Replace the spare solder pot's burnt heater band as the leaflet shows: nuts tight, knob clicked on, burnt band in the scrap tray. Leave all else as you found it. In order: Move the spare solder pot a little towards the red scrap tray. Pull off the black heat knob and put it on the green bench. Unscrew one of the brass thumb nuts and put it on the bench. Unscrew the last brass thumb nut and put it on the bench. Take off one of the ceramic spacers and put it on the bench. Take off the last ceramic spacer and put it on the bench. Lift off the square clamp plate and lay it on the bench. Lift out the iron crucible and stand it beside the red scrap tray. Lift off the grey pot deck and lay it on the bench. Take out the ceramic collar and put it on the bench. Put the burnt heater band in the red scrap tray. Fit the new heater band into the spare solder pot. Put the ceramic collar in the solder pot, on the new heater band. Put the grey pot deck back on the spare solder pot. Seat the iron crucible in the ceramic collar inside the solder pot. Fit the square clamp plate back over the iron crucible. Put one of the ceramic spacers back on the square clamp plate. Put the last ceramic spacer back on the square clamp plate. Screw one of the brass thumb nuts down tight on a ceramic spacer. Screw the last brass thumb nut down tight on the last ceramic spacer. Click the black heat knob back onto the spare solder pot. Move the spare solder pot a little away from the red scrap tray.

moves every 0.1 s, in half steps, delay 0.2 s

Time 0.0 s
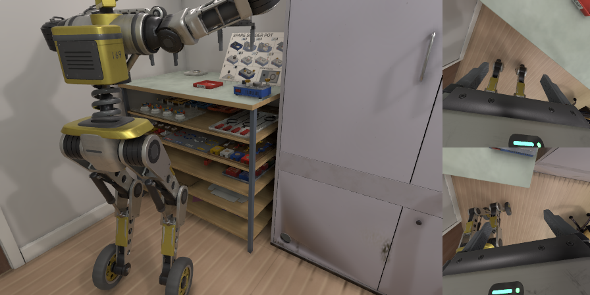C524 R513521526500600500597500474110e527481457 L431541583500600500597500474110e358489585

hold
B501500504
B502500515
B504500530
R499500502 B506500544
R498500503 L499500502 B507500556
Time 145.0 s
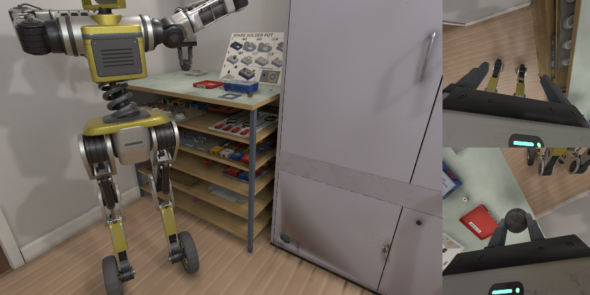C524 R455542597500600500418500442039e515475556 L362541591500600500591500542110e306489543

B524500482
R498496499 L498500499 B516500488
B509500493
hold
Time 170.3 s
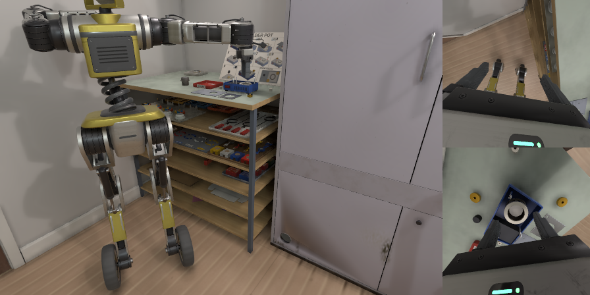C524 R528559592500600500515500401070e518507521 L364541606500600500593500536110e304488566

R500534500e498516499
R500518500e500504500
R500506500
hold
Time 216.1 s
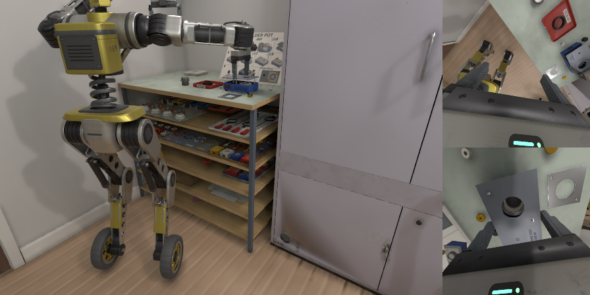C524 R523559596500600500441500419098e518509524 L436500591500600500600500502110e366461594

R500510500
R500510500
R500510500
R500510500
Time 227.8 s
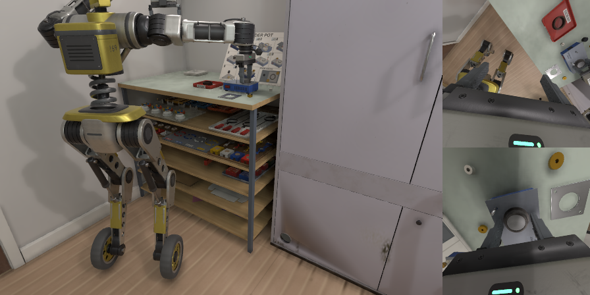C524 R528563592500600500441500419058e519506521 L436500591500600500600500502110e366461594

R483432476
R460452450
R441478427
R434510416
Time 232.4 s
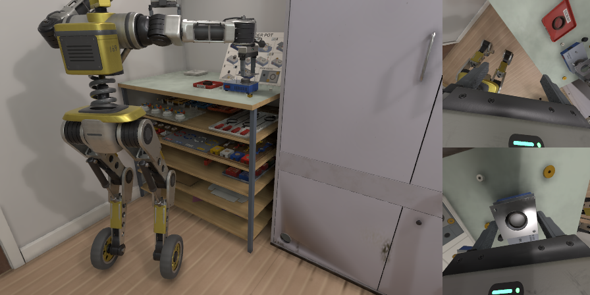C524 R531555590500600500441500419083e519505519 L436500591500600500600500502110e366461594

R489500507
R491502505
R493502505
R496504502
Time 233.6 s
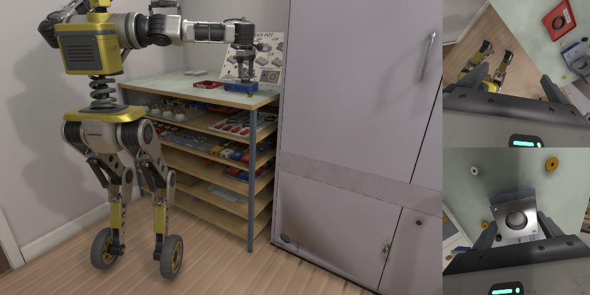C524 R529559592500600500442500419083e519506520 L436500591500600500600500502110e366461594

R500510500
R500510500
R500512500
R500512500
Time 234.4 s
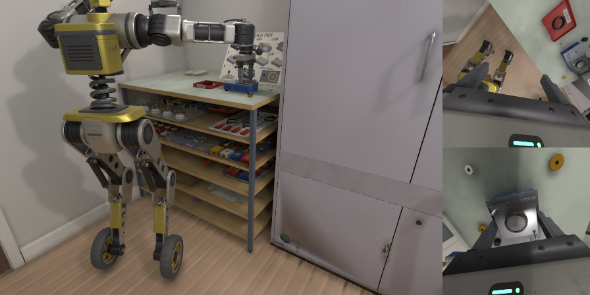C524 R528564592500600500442500419083e519507520 L436500591500600500600500502110e366461594

hold
R500502500500500500514
hold
hold
hold
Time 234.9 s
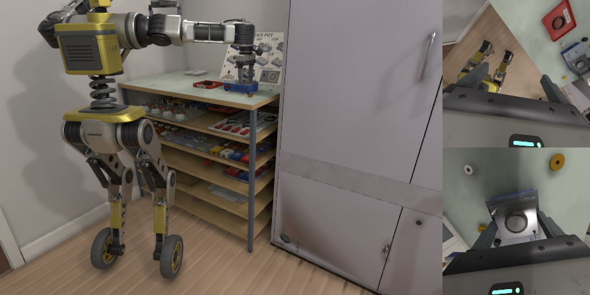C524 R529564592500600500442500419097e519507520 L436500591500600500600500502110e366461594

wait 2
R500476500
R499454502500500500460
R496438502500500500460
R487440507500496500460
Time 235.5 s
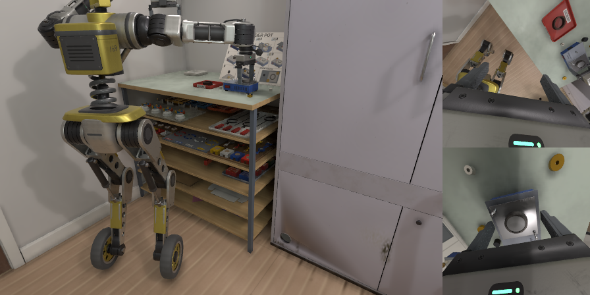C524 R529563592500600500442500419097e519507520 L436500591500600500600500502110e366461594

R460452522500492500471e501496524
R433470536500488500500e498502537
R419484543500484500500
R417494546499484502500
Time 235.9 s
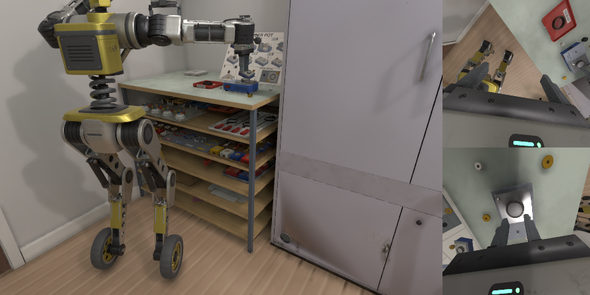C524 R525551594500600500444500417028e519506523 L436500591500600500600500502110e366461594

R417504546499484502500
R418512545500484500500
R434524534500486500500
R454532525500486500500
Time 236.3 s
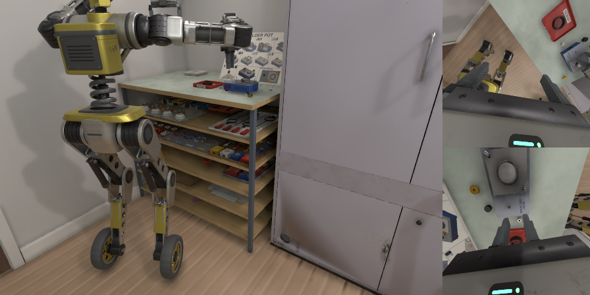C524 R509549602500600500453500412028e517509534 L436500591500600500600500502110e366461594

R477526513
hold
hold
hold
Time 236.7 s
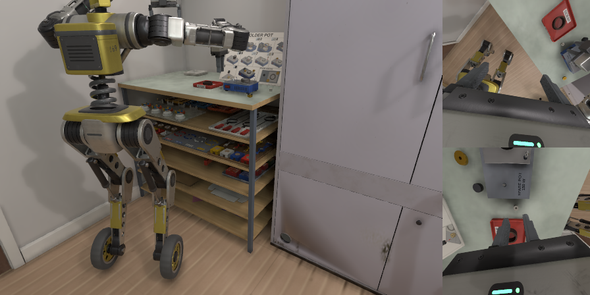C524 R497554609500600500463500407028e515512541 L436500591500600500600500502110e366461594

R502518501
R502536501
R503550500
R501556498
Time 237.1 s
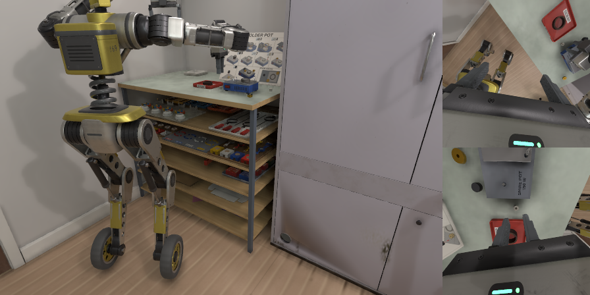C524 R497557609500600500462500407028e515512541 L436500591500600500600500502110e366461594

R500560500
R500558500
R500550500
R500538500
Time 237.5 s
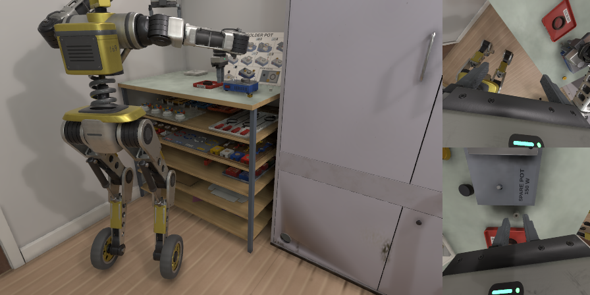C524 R497569609500600500462500407028e515515540 L436500591500600500600500502110e366461594

R499520502
R500506500
hold
hold
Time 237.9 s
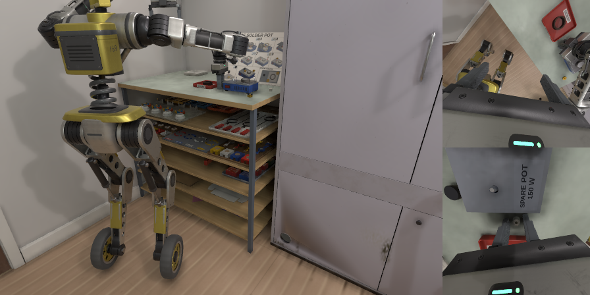C524 R497575609500600500462500407028e515518540 L436500591500600500600500502110e366461594

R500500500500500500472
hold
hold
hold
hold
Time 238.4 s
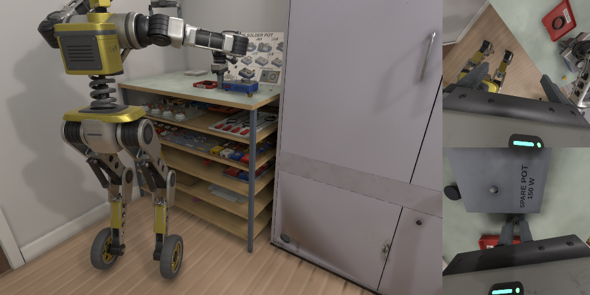C524 R497575609500600500462500407014e515518540 L436500591500600500600500502110e366461594

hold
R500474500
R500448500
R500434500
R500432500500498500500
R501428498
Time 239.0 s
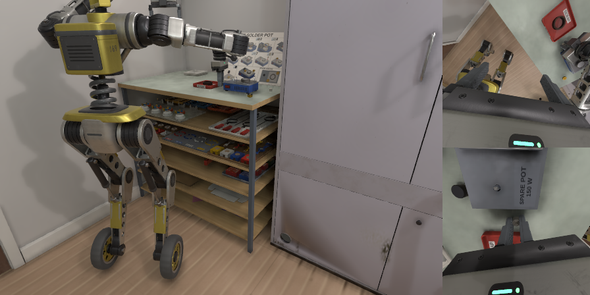C524 R497570609500600500462500407014e515516540 L436500591500600500600500502110e366461594

R508430493500494500500
R534448471500478500500
R561470446500462500500
R576488433500454500500
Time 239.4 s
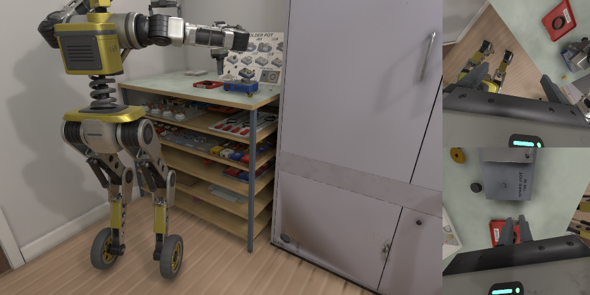C524 R498555609500600500464500407014e516512540 L436500591500600500600500502110e366461594

R578500434499452502500
R568514444497454500500
R552522457498456499500
R528516474500472500500
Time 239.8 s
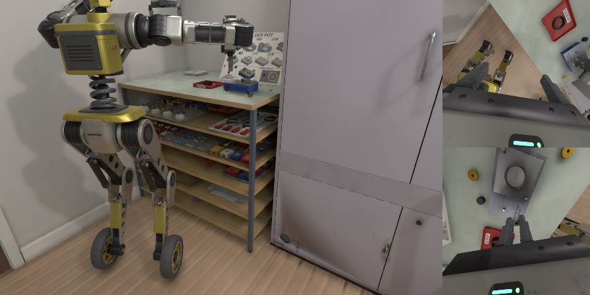C524 R512552596500600501495500400014e519507525 L436500591500600500600500502110e366461594

R510506490500490500500
R500500500
hold
hold
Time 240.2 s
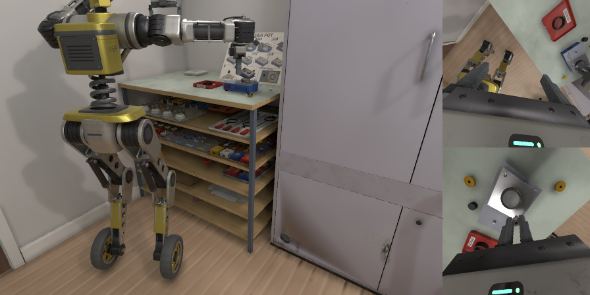C524 R519554590500600500515500401014e519505518 L436500591500600500600500502110e366461594

hold
R497500500
R493502499
R490502500
R490502500
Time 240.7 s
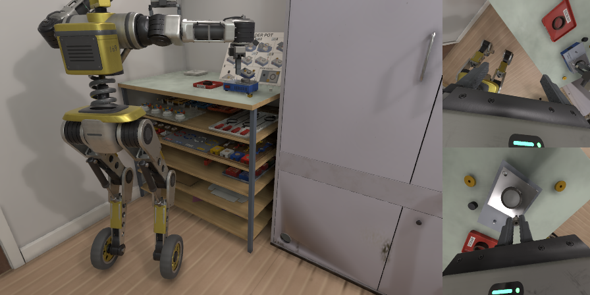C524 R519554590500600500515500401014e519505518 L436500591500600500600500502110e366461594

R493502499
R497504500
R500508500
R500510500
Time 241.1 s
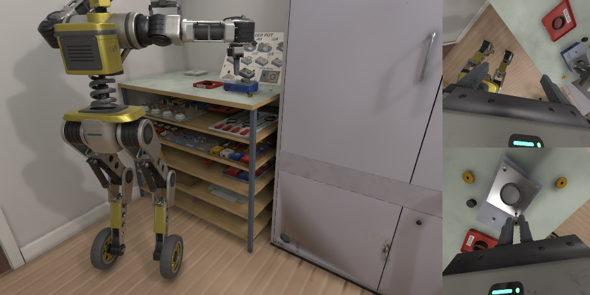C524 R517555590500600500515500401014e519505518 L436500591500600500600500502110e366461594

R500510500
R500510500
R500510500
R500510500
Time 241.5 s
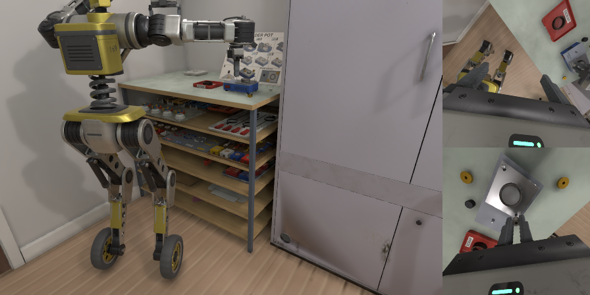C524 R517557590500600500515500401014e519505518 L436500591500600500600500502110e366461594

R500510500
R500510500
R500510500
R500510500
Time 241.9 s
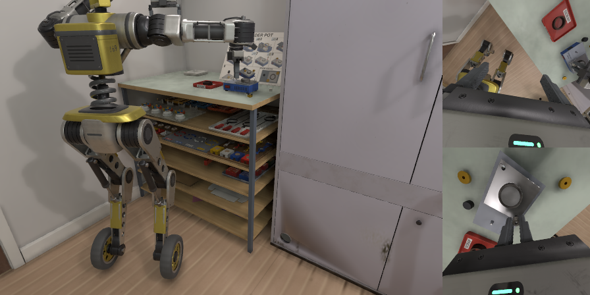C524 R517559590500600500515500401014e519505518 L436500591500600500600500502110e366461594

R500510500
R500510500
R500510500
R500508500
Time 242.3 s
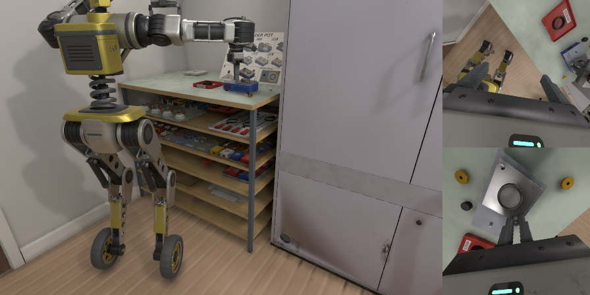C524 R517561590500600500515500401014e519505518 L436500591500600500600500502110e366461594

R500504500
hold
hold
R500500500500498500514
hold
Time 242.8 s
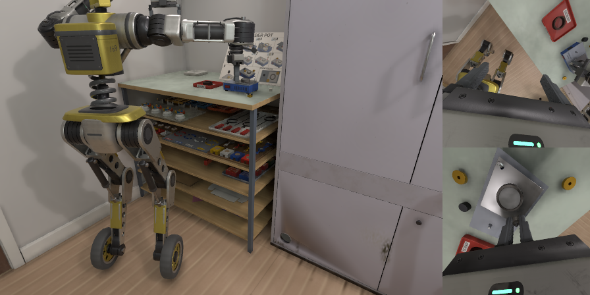C524 R517563590500600500515500401014e519506518 L436500591500600500600500502110e366461594

hold
hold
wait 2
R500474500
R502448501500502500500
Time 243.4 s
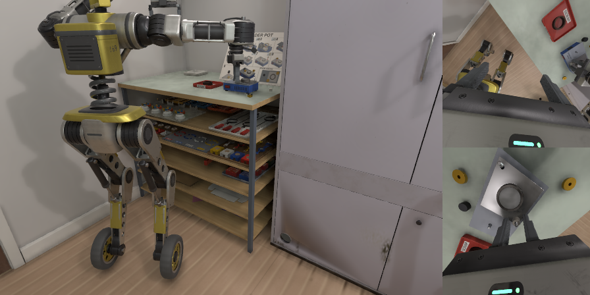C524 R517563590500600500516500401028e519506518 L436500591500600500600500502110e366461594

R510430500500506500500
R524430499500512500500
R555450498500520500500
R585474499500524500500
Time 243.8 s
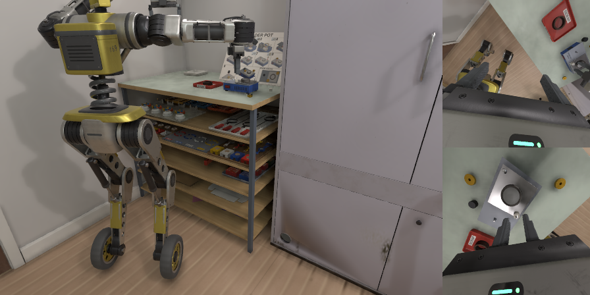C524 R518554590500600500514500401028e519505518 L436500591500600500600500502110e366461594

R601500499500526500500
R602518500500526500500
R598536499500526500500
R592548500498526499500e498510529
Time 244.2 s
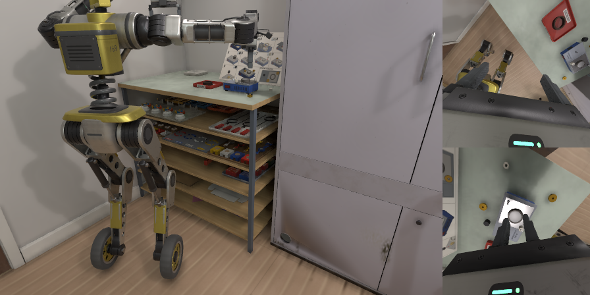C524 R536547590499600500495500400028e519505520 L436500591500600500600500502110e366461594

R584564498500526497500e499508533
R572572499500526497500e495514532
R548576500501526498500e496522527
R527570501501524498500
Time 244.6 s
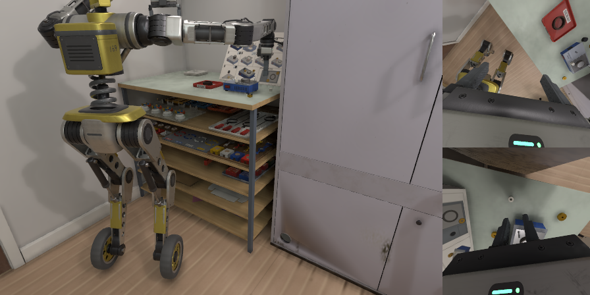C524 R553556589499600500479500402028e518507527 L436500591500600500600500502110e366461594

R513544500500516497500
hold
R500502500
hold
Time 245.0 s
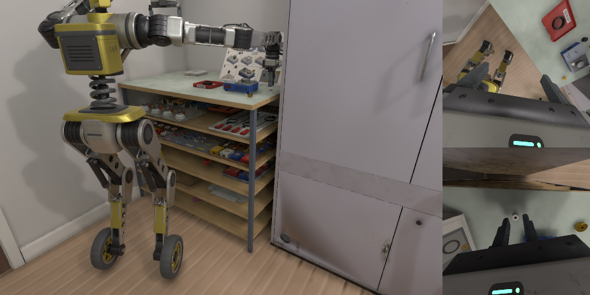C524 R560570589500600500463500407028e517511531 L436500591500600500600500502110e366461594

hold
hold
R500512503
R500524503
R500528503
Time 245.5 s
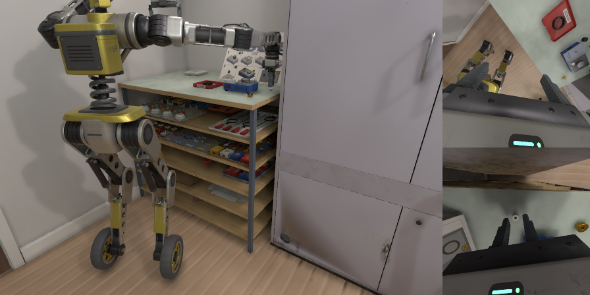C524 R560570589500600500463500407028e518511531 L436500591500600500600500502110e366461594

R500524500
R500514500
hold
hold
